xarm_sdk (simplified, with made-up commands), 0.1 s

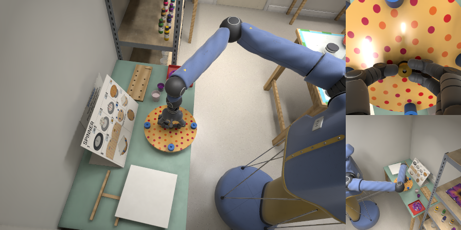R 755 10 68, 0 0 -100, 98 20 0, 18, tips 0 -21 158, 15 18 160, -15 21 160. Base. Camera 599 550 1114, 14 -50 -85, -93 -37 6
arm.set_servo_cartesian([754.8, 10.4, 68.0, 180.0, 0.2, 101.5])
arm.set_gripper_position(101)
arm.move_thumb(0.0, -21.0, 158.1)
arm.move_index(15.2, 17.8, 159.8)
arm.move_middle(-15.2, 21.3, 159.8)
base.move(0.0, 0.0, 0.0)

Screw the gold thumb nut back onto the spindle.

arm.set_servo_cartesian([754.7, 8.6, 66.3, 180.0, 0.1, 102.5])
arm.set_gripper_position(88)
arm.move_middle(-15.2, 20.8, 159.8)
